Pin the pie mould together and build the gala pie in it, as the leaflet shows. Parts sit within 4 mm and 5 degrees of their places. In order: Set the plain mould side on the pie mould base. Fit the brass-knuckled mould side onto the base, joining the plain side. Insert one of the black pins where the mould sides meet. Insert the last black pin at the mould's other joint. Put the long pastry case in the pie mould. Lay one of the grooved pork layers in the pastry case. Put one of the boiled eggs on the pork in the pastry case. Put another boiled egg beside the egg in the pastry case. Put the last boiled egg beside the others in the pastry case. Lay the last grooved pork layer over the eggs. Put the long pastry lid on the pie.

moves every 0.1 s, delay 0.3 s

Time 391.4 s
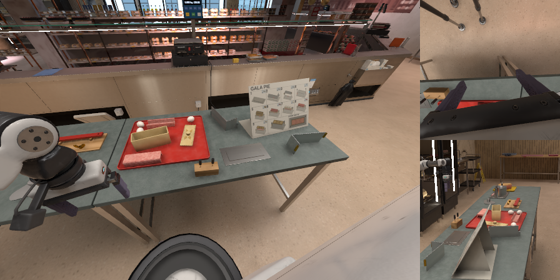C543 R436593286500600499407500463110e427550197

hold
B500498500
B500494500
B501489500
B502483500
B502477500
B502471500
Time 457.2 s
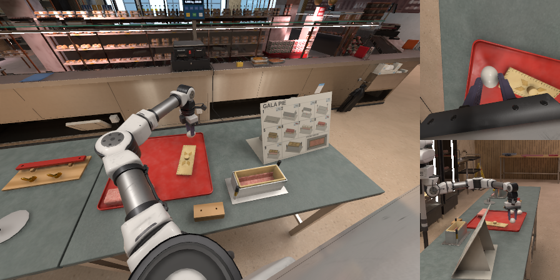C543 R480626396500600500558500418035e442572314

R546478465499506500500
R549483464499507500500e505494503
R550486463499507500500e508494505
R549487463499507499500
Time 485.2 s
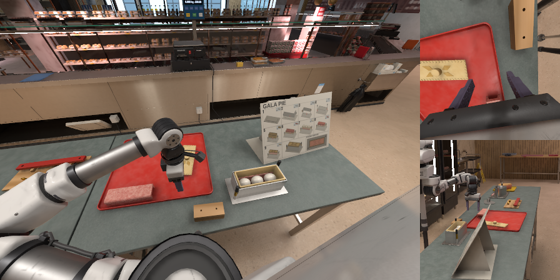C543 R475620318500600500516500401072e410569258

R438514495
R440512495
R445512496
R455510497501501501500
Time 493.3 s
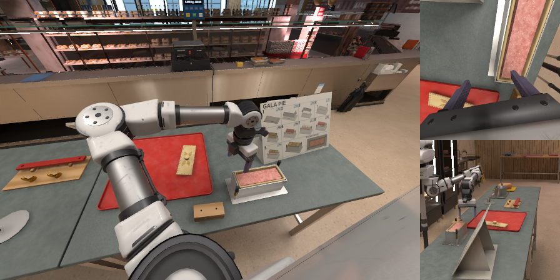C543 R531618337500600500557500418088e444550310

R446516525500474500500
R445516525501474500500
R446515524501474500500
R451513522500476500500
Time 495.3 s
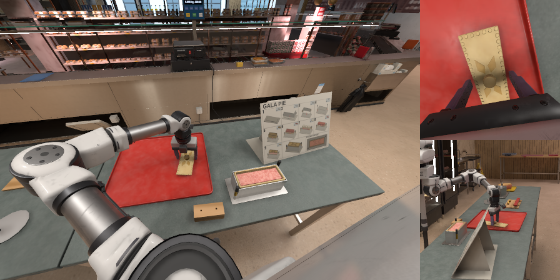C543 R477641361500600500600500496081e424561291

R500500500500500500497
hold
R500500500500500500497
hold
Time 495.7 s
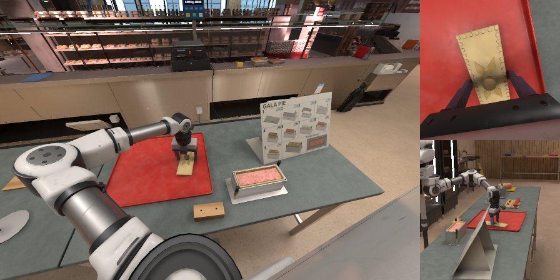C543 R477643361500600500600500496078e424562291

R500500500500500500497
hold
R500500500500500500497
hold
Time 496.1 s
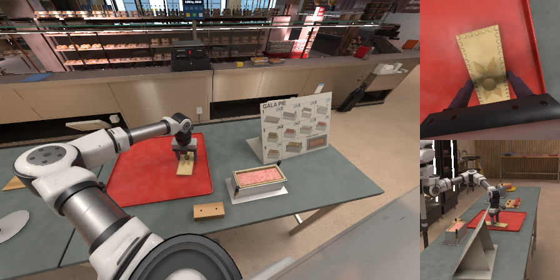C543 R477643361500600500600500496072e424562291

hold
R500500500500500500497
hold
hold
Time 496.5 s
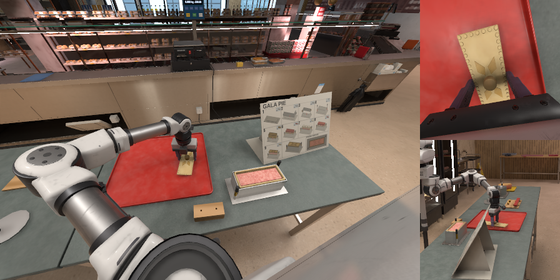C543 R477643361500600500600500496070e424562291

R500500500500500500497
hold
hold
R500500500500500500497
hold
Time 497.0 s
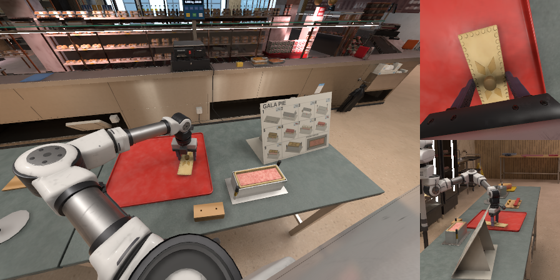C543 R477643361500600500600500496066e424562291

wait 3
R500500500500500500497
R500500500500500500496
hold
hold
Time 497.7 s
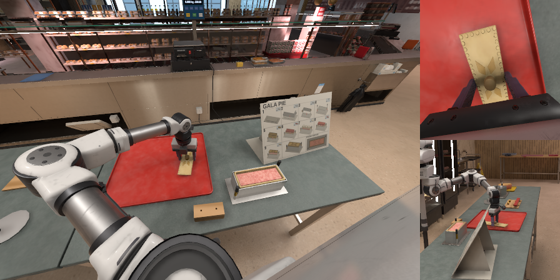C543 R477643361500600500600500496063e424562291

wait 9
R503488499500502500500
R508476496500504500500e500492497
R520467491500510500500e503486499
R534466485500516500500e506485503
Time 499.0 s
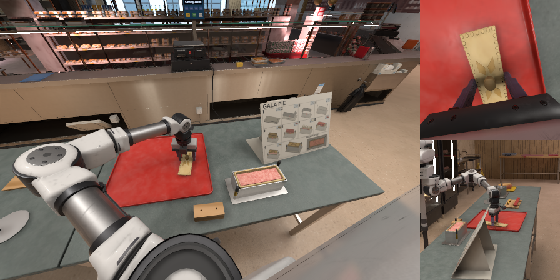C543 R477643361500600500600500496060e424562291

R547470480500522500500e510485509
R554477476500525500500e513489514
R557483474500527500500e517491519
R558485474500528500500
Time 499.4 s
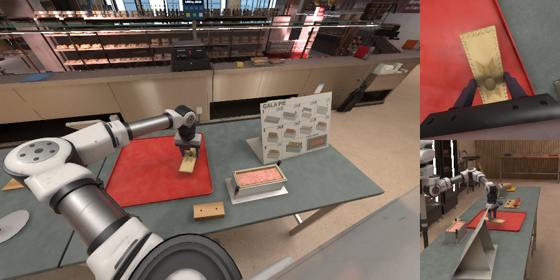C543 R484631358500600500599500483060e425557291

R558486473499529500500
R558487473499529500500
R559487474500528499500
R559487474500528499500
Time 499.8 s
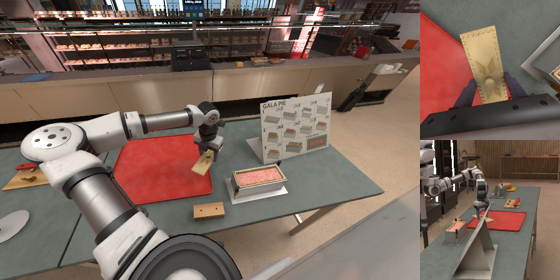C543 R507623348500600501585501448060e431553298

R558487473500528500500
R557487474500528500500
R554492476499526500500
R547498479499522499500
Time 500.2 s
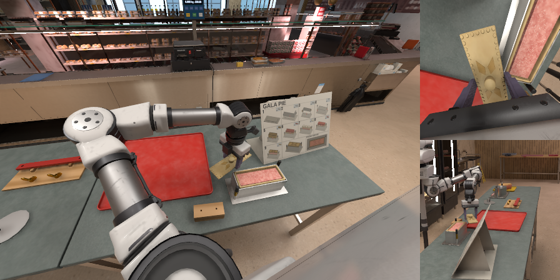C543 R531618337500600500558500418060e444551310

R529510487500514499500
R512517494
R502514499500501500500
R500505500
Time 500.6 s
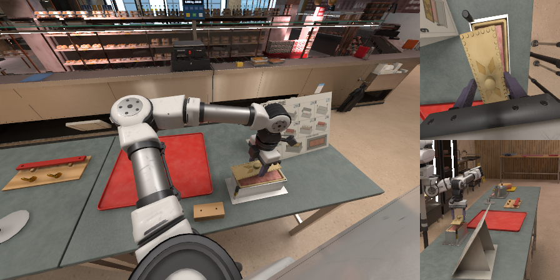C543 R552615327500600500524500403060e462550321

hold
hold
hold
hold
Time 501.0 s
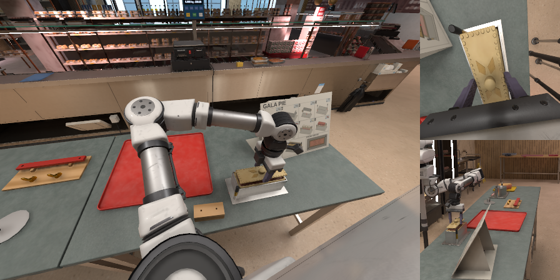C543 R556620325500600500519500402060e465552323

R499500500
hold
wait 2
R500501500
R500503500
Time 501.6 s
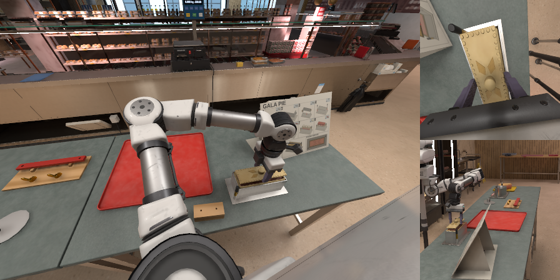C543 R555620325500600500519500402060e465552323

R500505500
R501504500
R501504500
R500504501500500500519
hold
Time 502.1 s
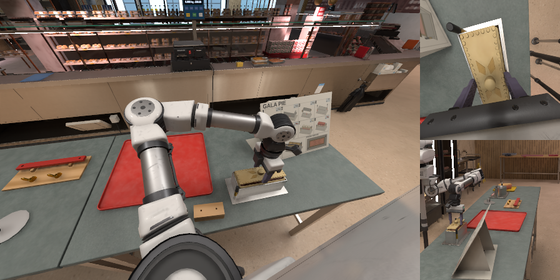C543 R555622325500600500519500402060e465553323

R500501500
hold
hold
hold
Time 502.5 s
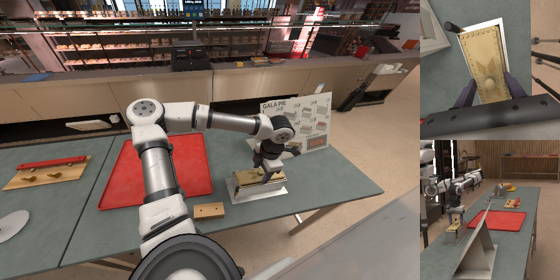C543 R555623325500600500519500402060e465554323

hold
hold
R500488500
R501475497
R506466485
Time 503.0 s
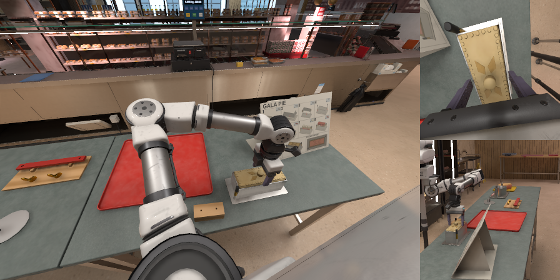C543 R555623325500600500519500402079e465554323

R511465471500500500497e511488500
R517465458e519494505
R519467453e526501509
R519470453e529495507
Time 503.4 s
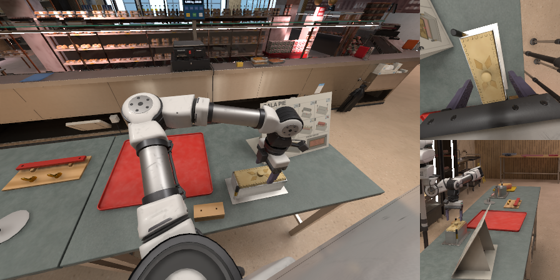C543 R557613322500600500519500402079e466549322

R517473458e528488503
R513478467499501500497e524494504
R509485476e520504506
R504493488499500500497e513507505
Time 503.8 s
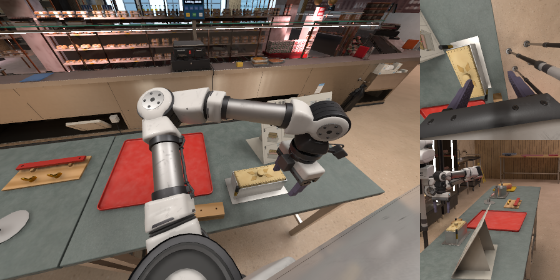C543 R564599303500600501519500402076e475547325

R501498496
R500500500500500500497
hold
R500500500500500500497
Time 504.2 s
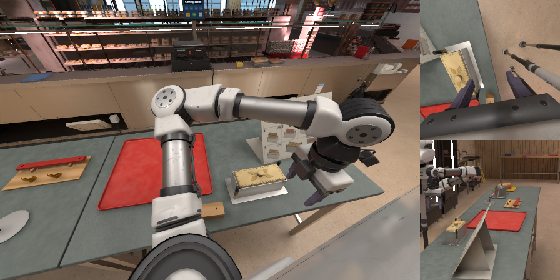C543 R567594295500600500519500402070e483547326

R500500500
R500500500500500500497
hold
hold
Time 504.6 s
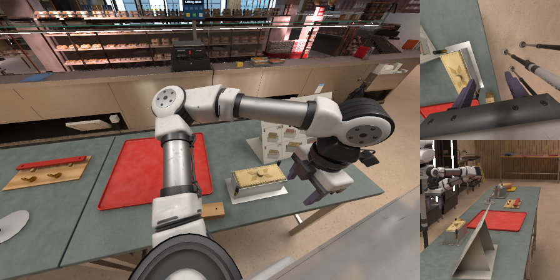C543 R567594295500600500519500402064e483547327

hold
hold
hold
hold
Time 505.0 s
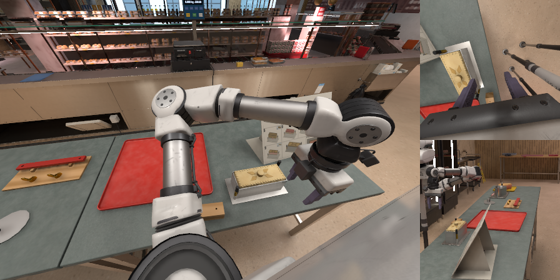C543 R567594295500600500519500402061e483547327

hold
hold
hold
hold
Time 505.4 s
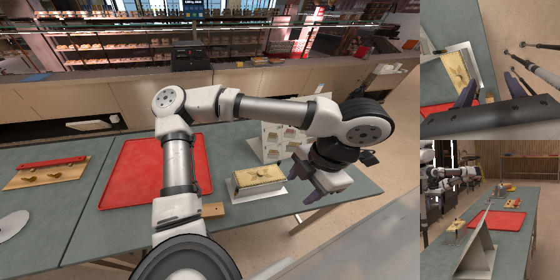C543 R567594295500600500519500402061e483547327

done
